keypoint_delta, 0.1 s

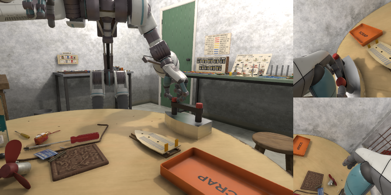R -311 -131 562, 0 100 0, 25 0 -97, 119, tips 21 -14 152, 30 130 154, 6 130 155. L 129 176 749, 1 100 1, -68 0 73, 13, tips 24 -35 133, 26 -80 136, 9 -56 78. Base. Camera 291, 0 21 98, 100 0 0

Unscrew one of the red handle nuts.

R501499500500501501500501501 L502500499512500512488500488t500504500i500498499m500500500 B500500500
